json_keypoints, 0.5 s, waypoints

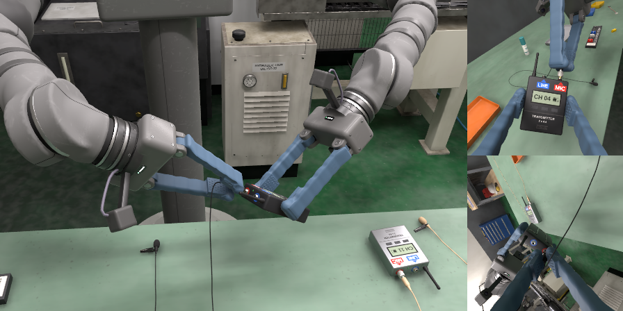R 685 62 1019, -10 81 -58, -21 -58 -78, 5. L 690 132 990, 49 -74 -45, -86 -36 -35, 63. Camera 1151 -8 1447, -77 12 -62, 15 99 1
{"right": {"points": [697.3, -35.5, 1088.0, 687.6, 69.1, 1028.6, 682.4, 54.5, 1009.1]}, "left": {"points": [630.6, 220.7, 1044.2, 653.9, 116.7, 975.3, 725.3, 146.3, 1004.3]}}

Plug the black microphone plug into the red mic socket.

{"right": {"points": [695.5, -21.8, 1078.1, 685.4, 81.2, 1016.6, 681.2, 69.5, 1000.9]}, "left": {"points": [630.5, 220.7, 1044.7, 658.0, 118.5, 977.3, 720.9, 144.5, 1003.0]}}
